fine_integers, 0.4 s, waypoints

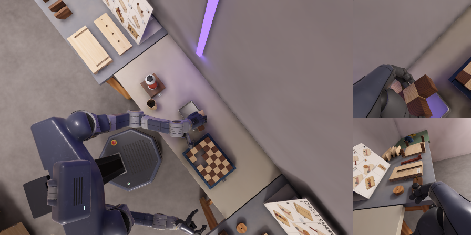R 391 -429 142, 82 7 -57, 9 -100 0, 74, tips 15 2 124, 24 91 126, 6 91 125, -10 41 66, -21 40 59. L 559 56 166, 0 0 -100, -100 -8 0, 62, tips 15 -7 125, 23 -83 125, 6 -84 125, -10 -42 56, -22 -42 51. Base. Camera 427 15 1457, 3 9 -100, 93 -36 0
39065,-42872,14156,-27478,-1194,-14301,7377,1450,248,12444,2383,9109,12563,610,9140,12521,-1012,4061,6581,-2126,3954,5936,55896,5638,16616,-23118,21272,74,6184,1508,-678,12451,2329,-8346,12538,587,-8377,12516,-1002,-4221,5619,-2195,-4198,5083,0,0,0

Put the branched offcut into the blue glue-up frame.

39057,-42912,14138,-27474,-1203,-14305,7390,1454,271,12443,2377,9060,12558,563,9135,12520,-1014,4061,6576,-2094,3957,5953,56363,-9272,16167,-24714,19295,-5,4741,1614,-2789,12296,2252,-7254,12480,555,-7336,12317,-1048,-4168,5686,-2160,-4199,5069,-12,-14,-6
